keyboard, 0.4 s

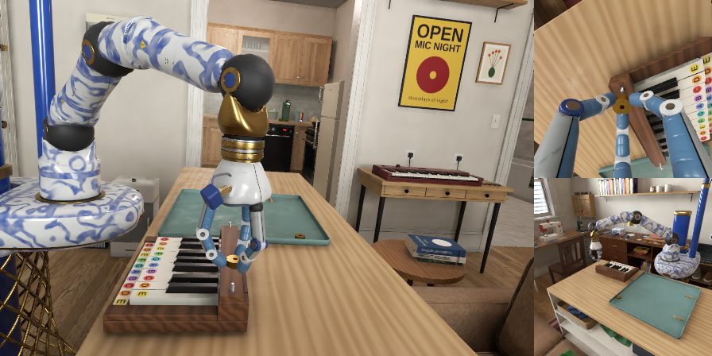R -29 231 479, 0 100 0, -68 0 74, 20, tips 0 -19 147, 16 9 146, -16 8 146. Base. Camera 1209, 2 22 98, 100 -8 0

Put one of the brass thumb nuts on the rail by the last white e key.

> a1 f6 s1 q1 x15
